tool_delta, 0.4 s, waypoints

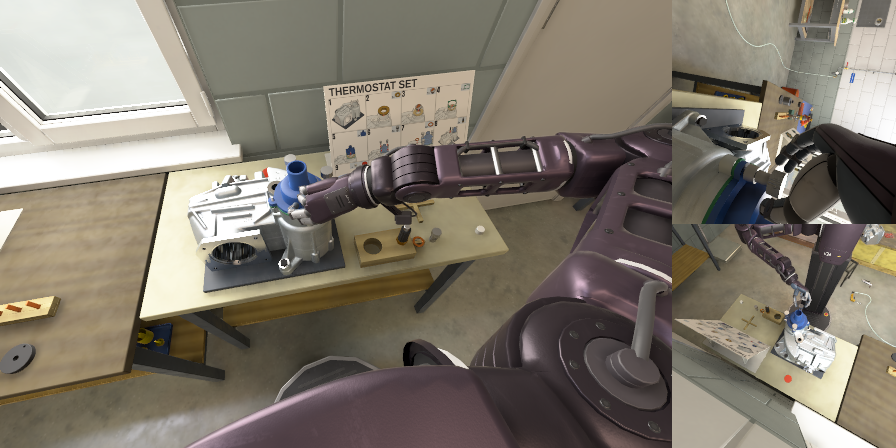R -49 387 302, -48 60 64, -78 4 -62, 36, tips 13 15 104, 20 63 105, 5 64 105, -8 34 51, -18 33 47. Base. Head -20 57. Camera 1349, 0 83 55, 100 0 0

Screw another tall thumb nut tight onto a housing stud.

R497501502491539459501t500499500i500500500m500501500r500500503l500500502 B500500500
